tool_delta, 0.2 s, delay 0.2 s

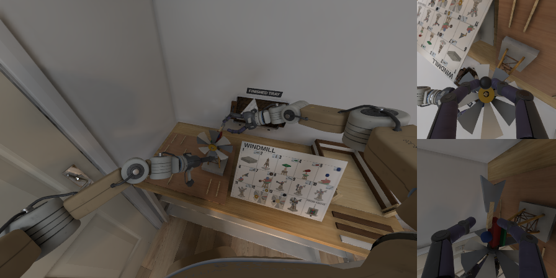R 97 442 552, -80 50 32, 47 86 -19, 39, tips 0 -28 146, 0 28 147. L 0 498 380, 65 54 54, -74 62 27, 17, tips 0 16 146, 0 -18 146. Base. Head -14 44. Camera 718, 0 70 72, 100 0 0

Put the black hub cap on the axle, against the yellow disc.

R500500508500500501501t500500500i500500500 L500500500500500500485t500489496i500515495 B500500500
